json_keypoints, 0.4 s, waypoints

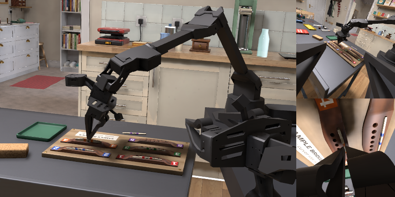R 537 -144 41, 37 -4 -93, 11 99 0, 2. L 285 214 205, 53 -85 -5, -85 -53 4, 66. Camera 372 795 382, 2 -97 -24, -100 -3 6
{"right": {"points": [492.8, -139.1, 152.2, 535.6, -154.7, 40.6, 538.1, -133.1, 40.7]}, "left": {"points": [221.7, 316.1, 210.0, 248.9, 191.6, 206.3, 321.6, 237.3, 202.8]}}

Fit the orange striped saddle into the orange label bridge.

{"right": {"points": [492.8, -139.2, 149.0, 535.3, -154.0, 37.3, 537.6, -134.2, 37.3]}, "left": {"points": [221.8, 316.2, 209.9, 248.8, 191.7, 206.3, 321.6, 237.3, 202.8]}}
